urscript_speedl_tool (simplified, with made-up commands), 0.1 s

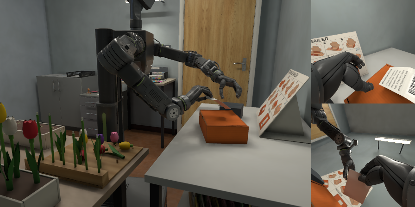R 223 194 961, 87 31 38, 24 -94 24, 0, tips 13 37 104, 17 46 105, 3 46 105, -10 42 102, -23 43 92. L 338 200 1015, -7 80 -59, -90 21 39, 52, tips 13 -7 105, 18 -72 105, 3 -72 105, -10 -72 102, -23 -75 92. Base. Camera 413, 0 23 97, 100 0 0

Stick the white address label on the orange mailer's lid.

right: speedl(in_tool([-0.042, -0.021, 0.047, 0.01, 0.00, 0.04]), a=5)
right: rq_move(255)
right: set_thumb([0.000, 0.000, 0.000])
right: set_index([0.000, 0.000, 0.000])
right: set_middle([0.000, 0.000, 0.000])
right: set_ring([0.000, 0.000, 0.000])
right: set_little([0.000, 0.000, 0.000])
left: speedl(in_tool([0.007, -0.019, 0.028, 0.00, 0.00, 0.00]), a=5)
left: rq_move(91)
left: set_thumb([0.000, 0.000, 0.000])
left: set_index([0.000, 0.000, 0.000])
left: set_middle([0.000, 0.000, 0.000])
left: set_ring([0.000, 0.000, 0.000])
left: set_little([0.000, 0.000, 0.000])
set_base([0.000, 0.000, 0.00])
